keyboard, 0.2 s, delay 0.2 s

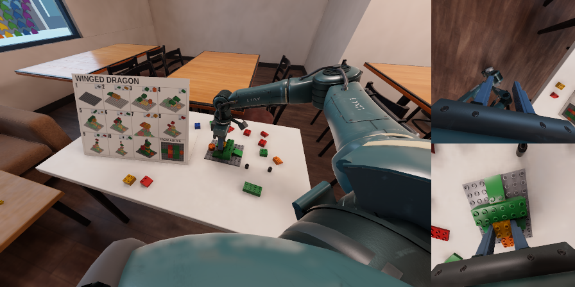R 28 457 476, 0 100 0, -28 0 -96, 30. L -431 259 -10, 0 100 0, 10 0 100, 40. Base. Head -30 44. Camera 505, 0 69 72, 100 0 0

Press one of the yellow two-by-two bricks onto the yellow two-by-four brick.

R> f7 x30
